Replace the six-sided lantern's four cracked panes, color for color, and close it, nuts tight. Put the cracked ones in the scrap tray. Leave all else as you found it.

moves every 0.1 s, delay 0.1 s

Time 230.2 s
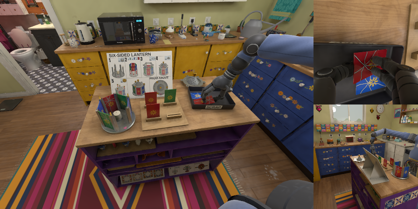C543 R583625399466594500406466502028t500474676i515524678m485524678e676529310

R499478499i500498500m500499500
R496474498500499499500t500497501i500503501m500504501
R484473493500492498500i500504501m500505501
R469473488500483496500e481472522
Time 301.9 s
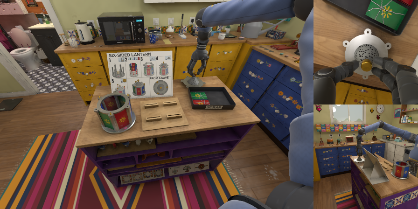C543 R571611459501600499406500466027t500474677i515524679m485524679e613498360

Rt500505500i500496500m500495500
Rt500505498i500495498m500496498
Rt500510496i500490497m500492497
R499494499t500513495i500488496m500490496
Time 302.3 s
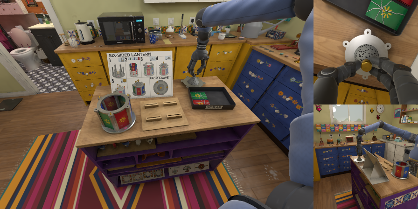C543 R571612459501600499406500466018t500479676i515519678m485519678e613498360

R499485499i500489496m500491497
R498475498
R497466497
R492457493500499500500i500489496m500491497
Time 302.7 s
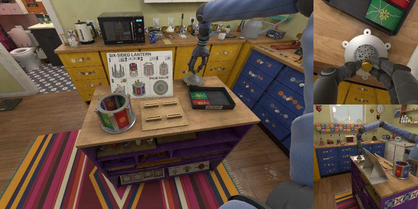C543 R571602458501600500406500466016t500479676i515518678m485518678e613494358

R484449488500497500500e489476493
R479444484499496500500e485472492
R478442483499496499500e482471491
R477442483500496499500e476463488
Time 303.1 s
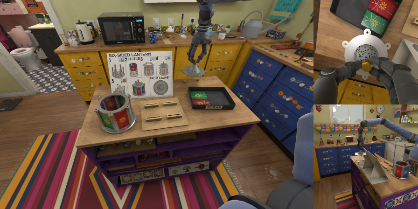C543 R563579453501600500408501461016t500479676i515518678m485518678e609480352

R477443483499496500500e474462486
R476442482499496500500e471461484
R475445481499496500500e470463483
R468453476499494500500e475470485
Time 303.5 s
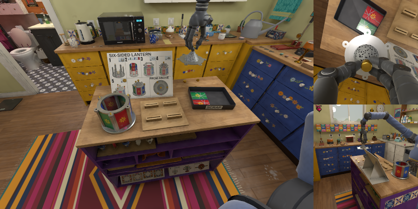C543 R553554445500600500410500456016t500479676i515518678m485518678e599462343

R460465470500492500500e477471483
R454480466500492500500e481476484
R450492462499491500500e488486491
R450501462499491500500e493495498
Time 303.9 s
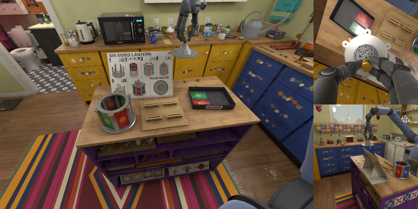C543 R534545431501600500417501445016t500479676i515518678m485518678e592451336

R450507464500491500500e494499501
R450511464500491500500e493501503
R449512462499491501500e492502505
R450513463499491501500e491503507
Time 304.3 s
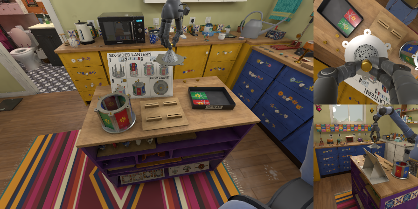C543 R512549415502600500425502434016t500479676i515518678m485518678e589449335

R450513463499491501500e488503508
R450514463499491501500e485504509
R451514463500491501500e483505510
R450514463500491501500e480505511
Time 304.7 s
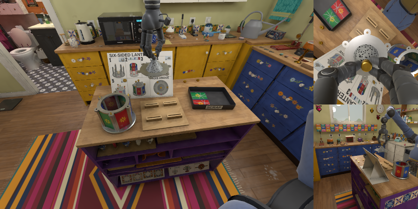C543 R490556399502600501435502424016t500479676i515518678m485518678e581449338

R450514463499491501500e479510516
R450514464499491501500
R451514464499491501500
R451514463500491501500
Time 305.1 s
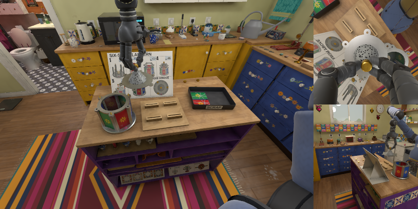C543 R468563383502600500447501415016t500479676i515518678m485518678e569452343

R451513463500491501500t500511496i500490496m500492497e465504507
R453512465499491501500e464503505
R457512468499492501500e467505506
R469513477500494501500e476508507
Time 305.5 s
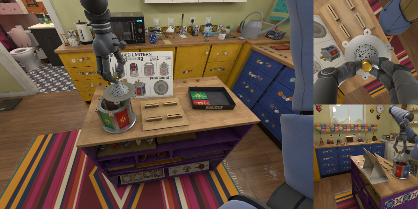C543 R448569368502600500458501409016t500479676i515518678m485518678e552452345

R486514489e489510509
R496512497e498510508
hold
hold
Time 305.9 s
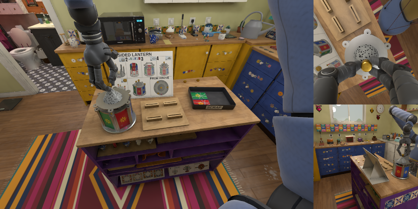C543 R445574366502600500461501408016t500479676i515518678m485518678e549455346

hold
hold
R499503498
R499506498499500501500
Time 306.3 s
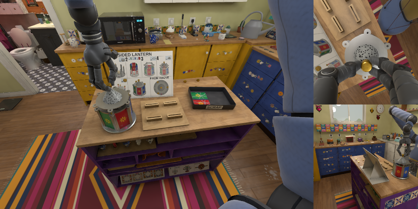C543 R445575366501600500460501408016t500479676i515518678m485518678e549455347

R499507498
R500505499
R499502498
R499500498
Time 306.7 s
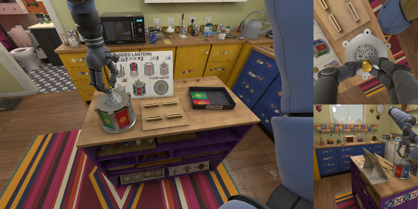C543 R444577365500600499460500408016t500479676i515518678m485518678e550457349

hold
hold
R499503499
R499506499
R499504499
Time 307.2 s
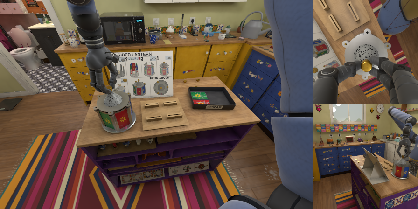C543 R444579365500600499460500408016t500479676i515518678m485518678e549458350

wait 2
R500500498t500509496i500492497m500494498
Rt500503499i500497499m500498499
Rt500499500i500501500m500501500
R499500499t500498500i500502500m500502500
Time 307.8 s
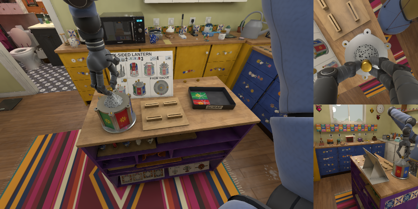C543 R445580365500600499460500408019t500478676i515519678m485519678e550458350

Rt500497500i500503500m500503500
Rt500496500i500504500m500504500
Rt500494500i500509500m500508500
Ri500507500
hold
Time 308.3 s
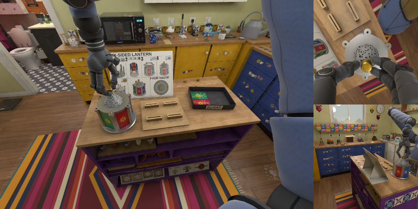C543 R445580365500600499460500408031t500472676i515526678m485525678e549458350

hold
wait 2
R499498499
R499492499
R499485498
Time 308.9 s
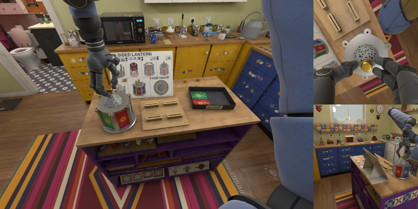C543 R444579365500600499461500408035t500470676i515528678m485528678e550458349

R499480498
R502478500e503489491
R513480511e512490492
R527484524500499500500e523495495
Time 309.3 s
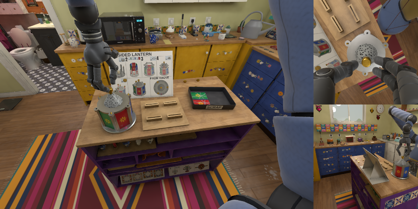C543 R446571366500600500461500408035t500470676i515528678m485528678e553453346

R538491534500498500500e530499499
R544495539500498500500e531501500
R545496539500498499500e529502499
R545496539501497499500e527503499
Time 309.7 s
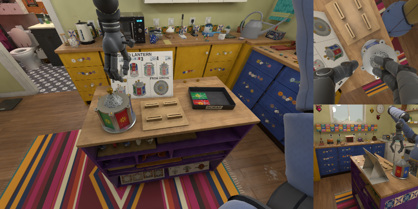C543 R463568382500600499463499407035t500470676i515528678m485528678e567453344

R545496539501497499500e525502499
R545497540501498499500e523502498
R545497540501498499500e520503499
R546496540501498499500e518504499
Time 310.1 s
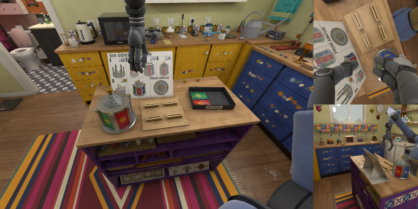C543 R484567401500600499467499406035t500470676i515528678m485528678e579454344

R545496540501498499500e515504499
R545496540501497499500e514507502
R545496540e517515510
R546496540501498499500
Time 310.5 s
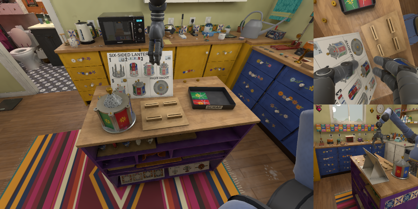C543 R505565419500600499471499404035t500470676i515528678m485528678e587458345

R546497540501498499500
R544499539501498499500
R540510537501498499500
R537524534501498499500
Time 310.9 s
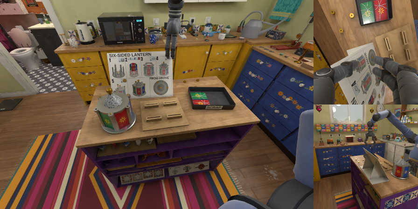C543 R525566437500600499474499404035t500470676i515528678m485528678e590463348

R532538529502498499500e512533522
R528546525502498499500e514538523
R525551522e515544524
R522552520501499500500e514546524
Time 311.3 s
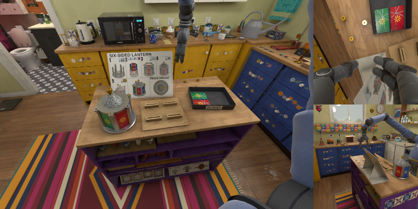C543 R540584450500600499476499403035t500470676i515528678m485528678e596478356

R522553519501499500500
R521551519501499499500e507542520
R520547518501499499500e507544519
R517542516501499500500e505538515
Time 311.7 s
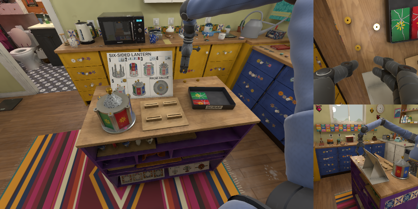C543 R550608459501600499478499402035t500470676i515528678m485528678e600495365

R513531511e504532511
R508519507e505529509
R503508502
hold
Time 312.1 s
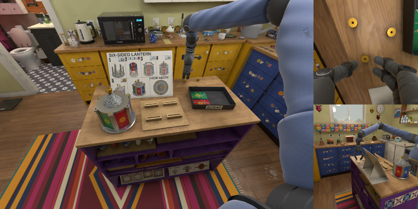C543 R556620464500600499479499402035t500470676i515528678m485528678e602505367

hold
hold
R499499499
hold
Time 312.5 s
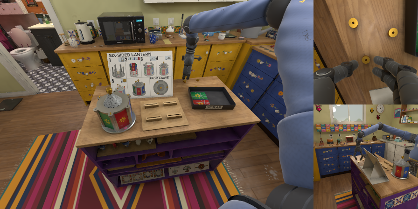C543 R556620464500600499479500402035t500470676i515528678m485528678e602505368

R499502499t500501500i500498500m500499500
R499506499t500508498i500493498m500494499
R499511500501499500500t500502500i500498500m500498500
R499515500t500509497i500493498m500493498
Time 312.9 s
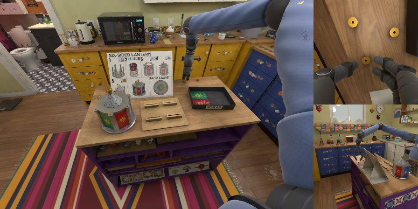C543 R556623465500600500479500402028t500474675i515525677m485525677e602507368

R500516499t500501500i500499500m500499500
R500514499t500497502i500502501m500501501
R499508499t500495502
R499502499m500502501
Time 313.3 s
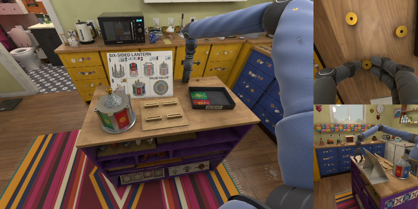C543 R556630465500600500480500402027t500475676i515524677m485524678e602510369

hold
Rm500502501
hold
Rt500504500i500496500m500496500
hold
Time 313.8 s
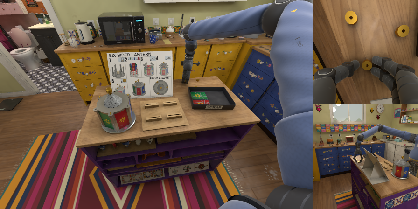C543 R556630465500600500480500402028t500474676i515524678m485524678e602511369

Rt500504500i500496500m500496500
Rt500504500i500496500m500496500
Rt500504500i500496500m500496500
Rt500501500i500500501m500500501
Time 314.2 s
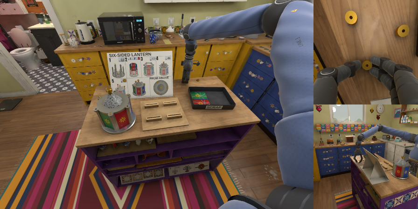C543 R556630465500600500480500402018t500479676i515519678m485519678e603511369

Rt500511496i500492497m500492497
Rt500517493i500487495m500487495
R499496499
R499488499t500513495
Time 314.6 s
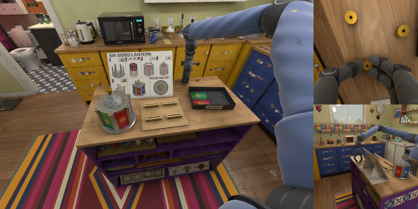C543 R556630465500600500480500402011t500483675i515517677m485516677e602510369

R498477497500499500500
R495468494500496499500i500490497m500490497
R490459490500491499500t500512496e493477494
R483451485500485500500t500511496e493470491
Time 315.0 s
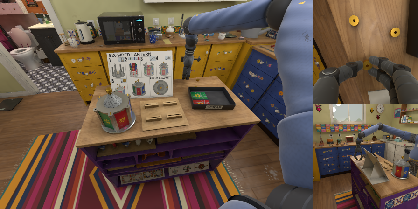C543 R554617463501600501487501401011t500483675i515517677m485517677e602502366

R480445481500482499500t500510496i500491497m500491497e493467488
R479443479500481499500t500509496i500492497m500492497e490466488
R479444480500481499500t500508497i500493498m500493498
R479444481500480499500t500507497i500494498m500494498
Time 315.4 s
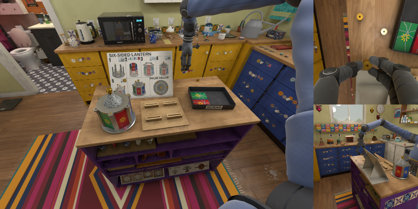C543 R545593455501600502516502401011t500483676i515517677m485516677e601486359

R479444480500480499500
R477444478500479500500t500506498m500494498
R473451473500475500500i500494498e487469484
R466463468500468499500m500495498e487471483
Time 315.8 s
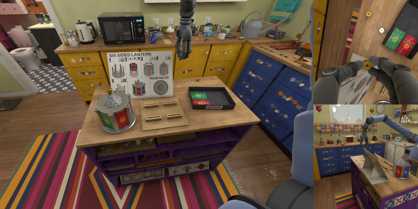C543 R535570445501600504548503412012t500482676i515517677m485517677e597471351

R459478463501462499500i500495498e491478486
R456494459501458500500e496485490
R455504458501457500500
R455507457501456501500
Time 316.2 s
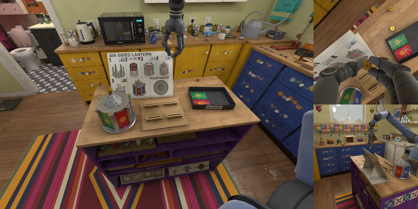C543 R516566428499600506591503458012t500482676i515517677m485517677e595461345

R455508457500457502500
R454509457500457502500e498505505
R454508458500456502500e496508509
R454508458500456502500
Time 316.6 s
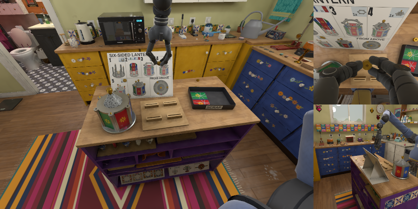C543 R496570410494600505597505524012t500482676i515517677m485517677e593461345

R454508458500457502500
R454508458500457502500
R454508458499456503500
R454508458499457503500e473495503
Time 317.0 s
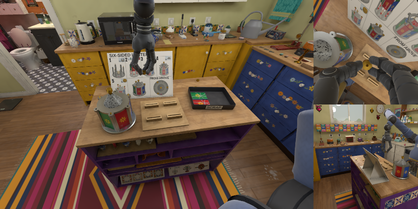C543 R477574391490600499561506579012t500482676i515517677m485517677e583458346

R458510462499461502500
R465514468499467502500
R476519479499478502500
R489522491499491501500
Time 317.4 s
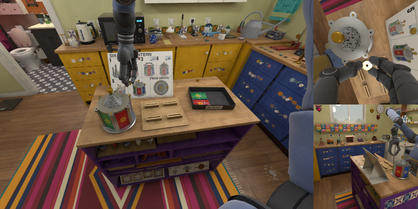C543 R462581378491599494515508599012t500482676i515517677m485517677e571457348

R497522498499498501500
R499520499
R499513499
hold
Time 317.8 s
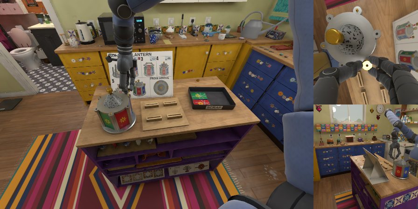C543 R461590377490599493513509599012t500482676i515517677m485517677e570462352

R499499498
hold
hold
R500502500
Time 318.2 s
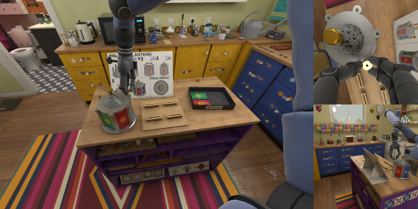C543 R461590377490599493514509599012t500482676i515517677m485517677e570462352

R500505499500500499500
R500505499
R499503499
R499503499
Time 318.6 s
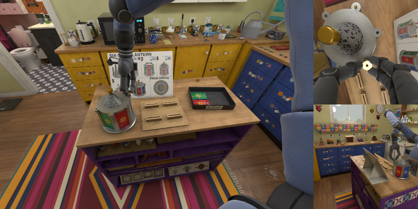C543 R462592377491599493514509599012t500482676i515517677m485517677e569463353

R499503498
R499502498
hold
R500499498
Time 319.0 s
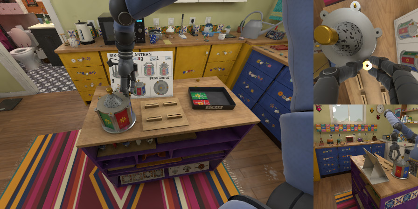C543 R461593377491599493514509599012t500482676i515517677m485517677e569463353

hold
hold
R499501498
R498502497500504500500
R498501498499521498500e500507505
